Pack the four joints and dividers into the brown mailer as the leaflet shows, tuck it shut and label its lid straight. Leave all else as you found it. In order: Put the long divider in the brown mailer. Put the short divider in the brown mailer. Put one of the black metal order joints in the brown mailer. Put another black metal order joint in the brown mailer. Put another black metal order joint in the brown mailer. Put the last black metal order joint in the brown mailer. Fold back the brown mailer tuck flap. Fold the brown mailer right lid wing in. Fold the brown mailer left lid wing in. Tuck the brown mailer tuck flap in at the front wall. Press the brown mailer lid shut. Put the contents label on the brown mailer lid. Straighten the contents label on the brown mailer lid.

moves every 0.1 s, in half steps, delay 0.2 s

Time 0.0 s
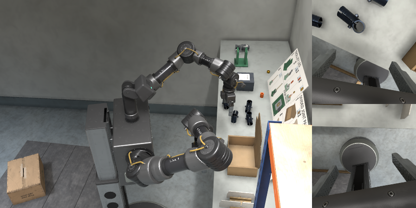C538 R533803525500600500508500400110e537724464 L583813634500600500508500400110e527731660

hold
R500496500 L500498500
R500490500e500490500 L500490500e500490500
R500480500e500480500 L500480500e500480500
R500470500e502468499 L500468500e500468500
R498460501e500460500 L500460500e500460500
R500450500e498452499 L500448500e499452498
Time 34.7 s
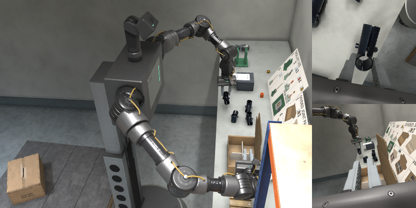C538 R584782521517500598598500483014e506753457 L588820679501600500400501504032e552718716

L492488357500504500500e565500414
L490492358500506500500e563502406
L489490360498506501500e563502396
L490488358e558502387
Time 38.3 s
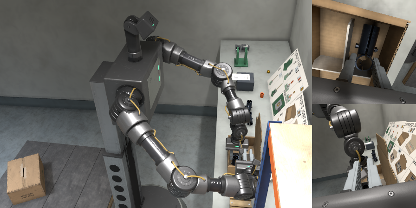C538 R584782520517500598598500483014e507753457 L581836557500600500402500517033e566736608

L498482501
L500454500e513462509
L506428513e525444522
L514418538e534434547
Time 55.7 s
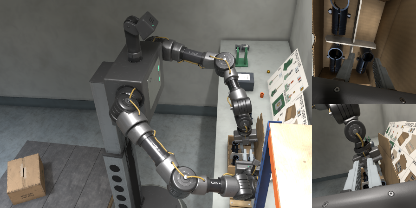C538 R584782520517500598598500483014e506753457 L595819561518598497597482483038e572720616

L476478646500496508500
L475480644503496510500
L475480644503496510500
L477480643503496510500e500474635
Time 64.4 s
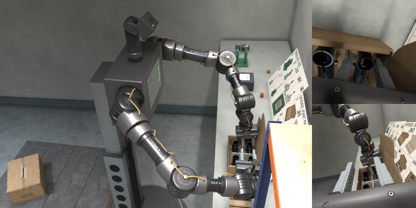C538 R584782520517500598598500483040e506753457 L603834580519598497597481482040e575732631

L473414516490478503500
L468418525483460505500
L465436532475444509500
L465452539472432510500
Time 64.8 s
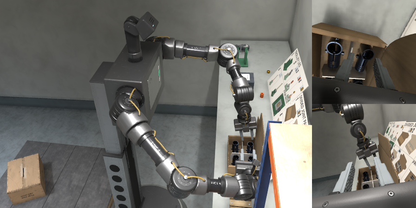C538 R584782520517500598598500483040e506753457 L599820582519598493598481495040e578723640

L466460541470426510500
L463464539468426513500
L463464539469426517500e491500596
L463464539468428521500
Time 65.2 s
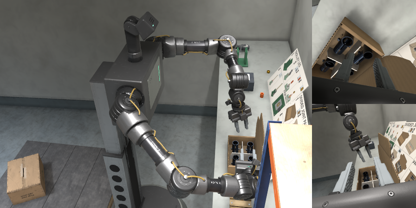C538 R584782520517500598598500483040e506753457 L592811590518596481588494548040e578723658

L465464539468428521500
L463466539469428523500
L464464541470428525500
L466464541471430529500
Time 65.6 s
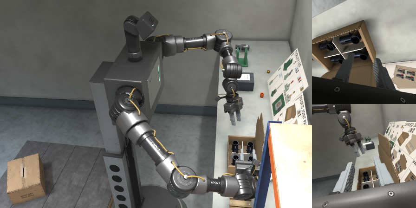C538 R584782520517500598598500483040e506753457 L585804598516594469555517582040e575723676

L467464538471432531500
L476468534472432533500
L488472526470432535500e465500568
L509480518471434537500
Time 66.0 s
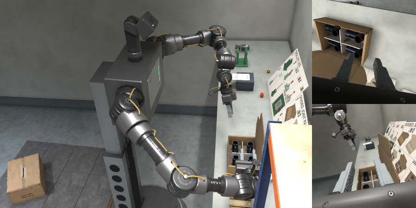C538 R584782520517500598598500483040e506753457 L579797605515590459509540591040e569724692

L530484510471434537500
R516502506 L547492504471436539500
R542504516 L560494498472434541500
R571506530 L565498495472438543500
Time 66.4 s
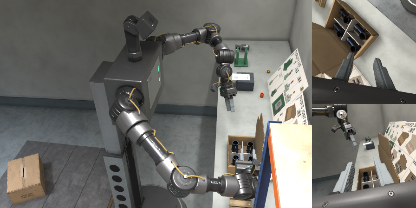C538 R586782521517500598598500483040e507753457 L585795606513584448460553575040e563726701

R591506545 L567498496473440545500
R584506558498502501500 L567498496473442547500
R562504566 L563498497473444547500
R533502566 L553496496476452540500
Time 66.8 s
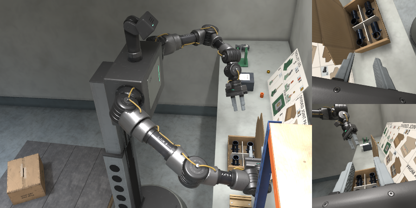C538 R601783530517500598598500483040e522750472 L598794606511578438421545542040e562730703

R516498558 L540496495482462532500e499508498
R507498542 L524496496489476520500
R504500522 L514498496494488510500
hold
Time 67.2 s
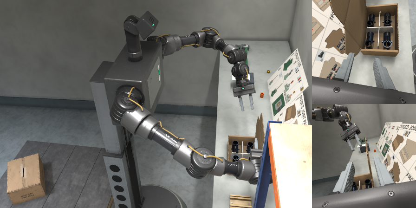C538 R604783539518500598598500482040e526752478 L605794605511573433407532519040e562732702

hold
R498500501
hold
hold
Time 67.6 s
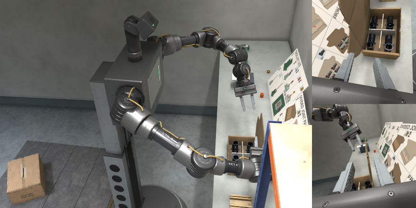C538 R604783540518500598598500482040e526752479 L605794605511573432406531517040e562732702

hold
hold
R500500500500500500460
hold
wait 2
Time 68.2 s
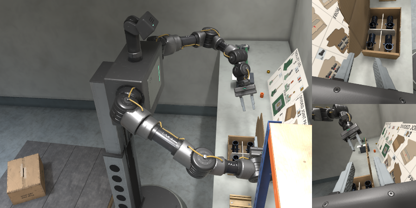C538 R604783540518500598598500482033e526752479 L605794605511573432406531517040e562732702

hold
hold
R488502501499500490500
R467502507496498472500
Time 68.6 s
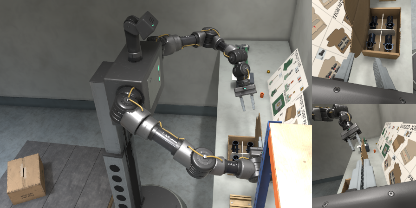C538 R604783540518500598598500482002e526752479 L605794605511573432406531517040e562732702

R441508512492498448500
R423516515487498429500
R417522515486500419500
R423530513485500417500
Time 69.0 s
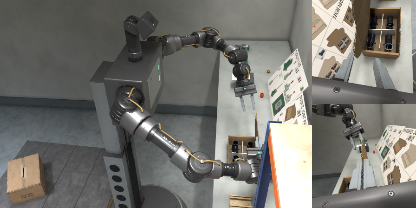C538 R596784542518500598594472483002e517756470 L605794605511573432406531517040e562732702

R433534512486500419500 L501500502
R442536510486498419500
R451540509485498417500
R457544508484498411500
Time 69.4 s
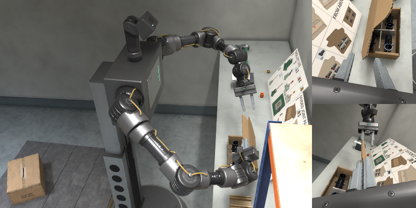C538 R584789544518500598572431486002e507760462 L605794605511573432406531517040e562732702

R462546506483500407500
R471548506482500403500
R478548504482500403500
R486546504481500401500
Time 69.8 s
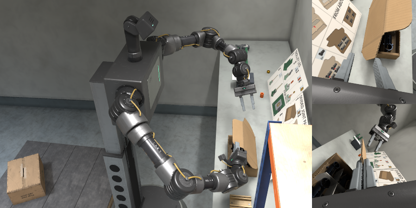C538 R576797545518499598523403495002e504762460 L605794605511573432406531517040e562732702

R494542502482500405500
R502536499481500410500
R508530500483500414500
R516526498482500412500
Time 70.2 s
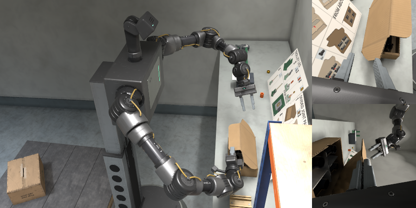C538 R573806546518499598455411507002e506763463 L605794605511573432406531517040e562732702

R522522496483500407500
R528518496481500401500
R530514496481502401500
R528508496483502407500
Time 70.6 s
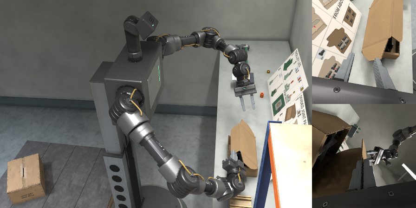C538 R576810545517499598417445514002e510765468 L605794605511573432406531517040e562732702

R524504498485502421500
R518502499488500441500
R510500499
R504496501499500502500
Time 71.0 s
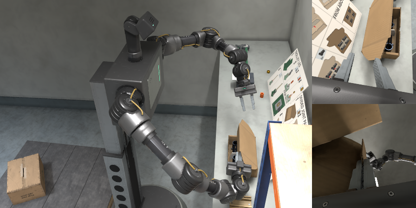C538 R581811544518499598402500518002e513766474 L605794605511573432406531517040e562732702

R499492502506500536500
R494486502511500563500
R494478502515500585500
R496470501517500601500
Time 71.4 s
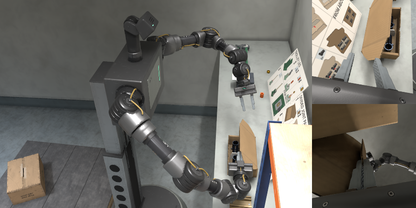C538 R582810544517499598402494517002e513765472 L605794605511573432406531517040e562732702

R498462501518500611500
R502458499519500615500
R504456499518500611500
R508458498518498603500
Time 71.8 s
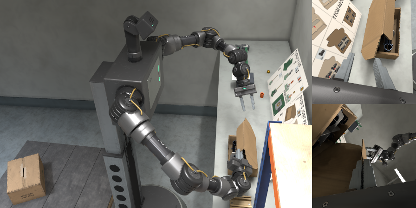C538 R581804544518500598427433513002e511762467 L605794605511573432406531517040e562732702

R508468498513498577500
R506482498508498543500
hold
L500500500
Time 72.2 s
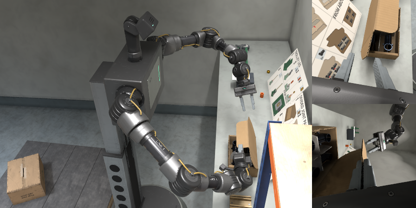C538 R583797544518500598481402503002e510760464 L605794605511573432406531517040e562732702

hold
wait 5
R498500501500500500538
hold
hold
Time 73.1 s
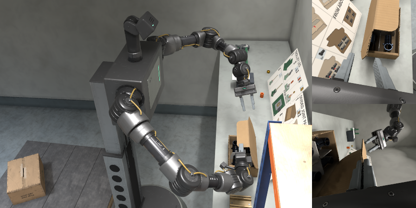C538 R583797544518500598481402503002e510760465 L605794605511573432406531517040e562732702

hold
R500500500
hold
R497500482
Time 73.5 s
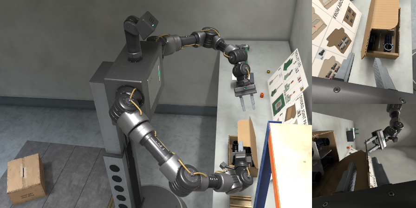C538 R583797544518500598482402503040e510760464 L605794605511573432406531517040e562732702

R491500453
R490500424496504509500
R490498411491508527500e472460450
R498496424484514548500
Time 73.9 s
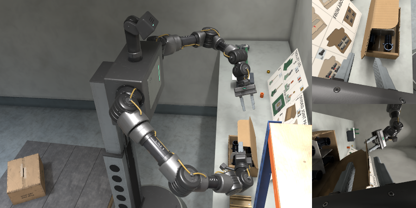C538 R582797539518500598482402503040e507759461 L605794605511573432406531517040e562732702

R505496451480518564500
R512496476478524572500
R517494485479530574500
R517494485479536574500
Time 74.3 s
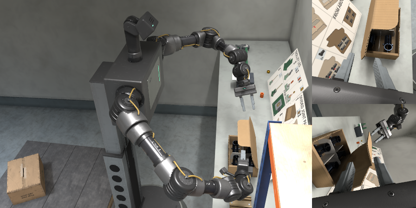C538 R582797526526520595521403514040e504749453 L605794605511573432406531517040e562732702

R514494484480540572500
R514494482482544569500
R516494481483548567500
R516494481482552563500e516454498
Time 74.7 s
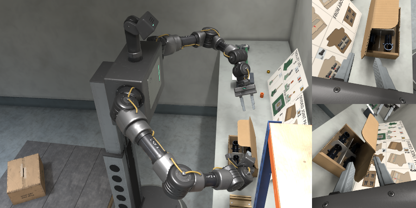C538 R585796524532542585561423515040e503741449 L605794605511573432406531517040e562732702

R514494484483554559500
R510494485487548549500
R509494487490540538500
R506496490492526525500
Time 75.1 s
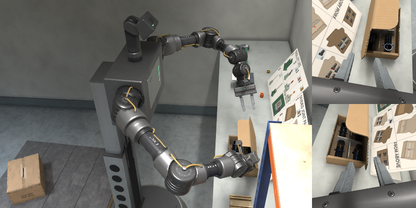C538 R588795520536567565590458493040e506734449 L605794605511573432406531517040e562732702

hold
hold
hold
R510518514 L500518484499500498500
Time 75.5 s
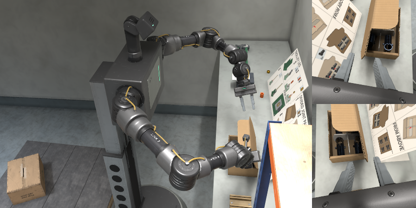C538 R589794519536573559593467483040e509731450 L605794605511573432406531517040e562732702

R520536528 L502536468499498496500
R528550540 L504552455499498496500
R530550542499500498500 L510552454499498496500
R525546539 L507548457
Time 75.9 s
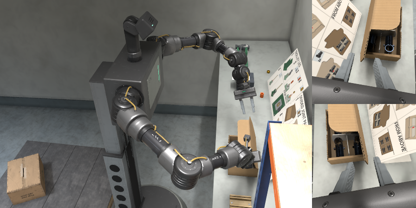C538 R592799523536573559593467483040e512735454 L605799600513572432407532517040e563736698

R517536531 L505536465
R507520517 L502518479
R502508506
R501500502
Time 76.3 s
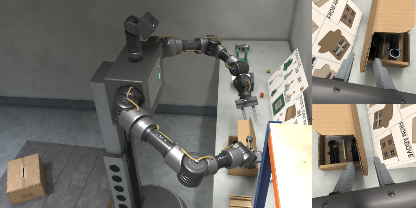C538 R595807529536572559593467484040e517740460 L607807593514572432407533516040e565741692

hold
hold
hold
R500500500500500500460 L500500500500500500460
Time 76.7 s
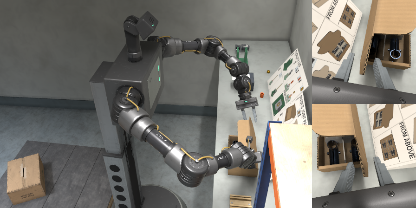C538 R596807529536572559593467484040e517740460 L607807593514572432407533516040e565741692

hold
hold
hold
hold
hold
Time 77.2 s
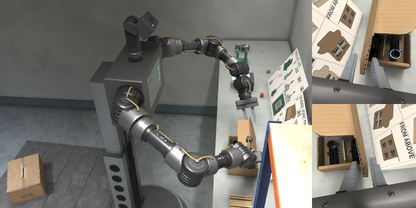C538 R596807529536572559593467484010e517740460 L607807593514572432407533516014e565741692

R498500501502502499500 L498500501500496500500
R494502502508520498500 L494502500494478500500
R488504503515542496500 L488504501485456500500
R481506507525564493500e431562467 L481506499477436500500
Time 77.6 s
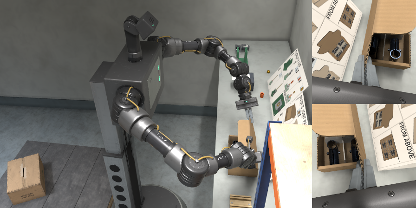C538 R596807529537572558593467482002e516741459 L607807593515572432407533515002e564742693

R478506510529576492500e427574476 L476508496471424502500
R479506514531578492500e436580493 L475508492469422500500
R483506515530576490500e447586510 L476508490469424500500
R486506516528568488500e457588526 L480508489470432498500
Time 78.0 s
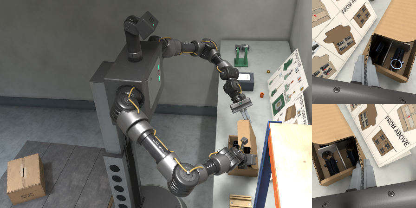C538 R592808530563562547575468442002e503754455 L604808593543562434410532471002e555754699

R488508518525560485500e463590539 L482508488472440495500e452600461
R488508518525554485500e469592554 L482508488473446493500e447606444
R488508518523550485500e475592567 L482510488473450493500e445608422
R490508517523550487500e487588580 L484510488474450497500e446606401
